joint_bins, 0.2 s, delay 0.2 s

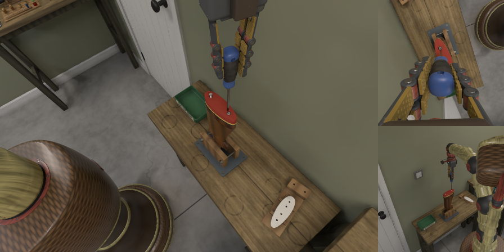R joints 35 14 18 75 0 72 90, 541 -358 505, 0 0 -100, -82 57 -1, 30. Torso joints 263. Base. Camera 267 -522 813, 32 40 -86, 62 -78 -13

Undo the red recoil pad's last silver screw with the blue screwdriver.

129 127 129 129 129 126 213 0 128 128 128 128
